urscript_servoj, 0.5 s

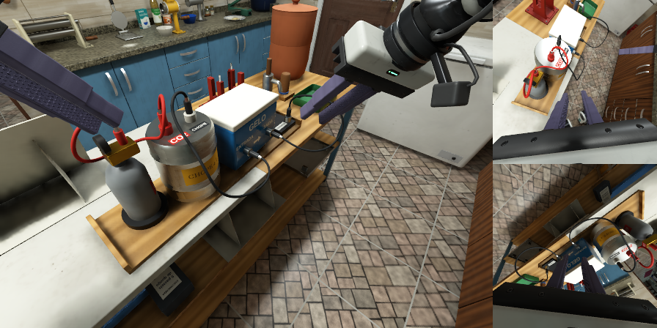R joints 109 58 -85 115 -87 73 -118, 506 -173 308, 48 32 -82, -4 94 34, 33. L joints 112 60 -72 115 -64 86 52, 409 162 376, 28 -44 -85, -25 -89 38, 33. Torso joints 335. Base. Head -5 44. Camera 152 -7 528, 72 -6 -70, -9 -100 0
servoj([1.9045, 1.0176, -1.4904, 2.0061, -1.5133, 1.2696, -2.0546]) # right
rq_move(190) # right
servoj([1.9597, 1.0554, -1.2571, 2.0052, -1.1257, 1.5094, 0.8993]) # left
rq_move(190) # left
set_torso([0.335])
set_base([0.000, 0.000, 0.0000])
set_head([-0.0872, 0.7692])

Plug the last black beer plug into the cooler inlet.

halt
